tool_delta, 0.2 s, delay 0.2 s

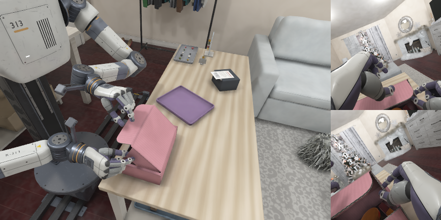R -82 528 341, 90 27 34, 41 -24 -88, 0, tips 16 35 124, 16 57 125, 7 44 66, -10 42 59, -21 41 53. L -97 425 408, 51 68 -53, -69 69 22, 21, tips 15 -22 124, 15 -72 126, 6 -43 74, -10 -40 66, -22 -39 59. Base. Camera 638, 4 68 74, 100 -6 0

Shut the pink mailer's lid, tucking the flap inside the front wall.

R498498501501500500499t500500500m500500500r500500500l500500500 L491508523497499498501t500500500i500500500m500500500r500500499l500500500 B500500500
